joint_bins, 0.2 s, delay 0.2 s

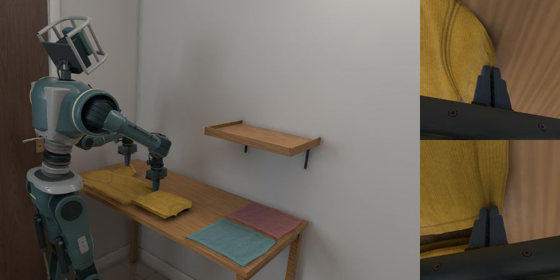R joints 60 11 -94 64 -113 68 -38, 483 -42 20, 2 1 -100, 99 11 2, 3. L joints 33 6 8 63 1 -94 87, 536 322 52, 3 2 -100, 99 12 3, 2. Torso joints 501. Base. Camera -582 -1430 754, 70 67 -24, 71 -70 8

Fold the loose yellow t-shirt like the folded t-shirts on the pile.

129 133 126 140 122 128 137 0 115 126 130 159 129 115 128 0 128 128 128 128
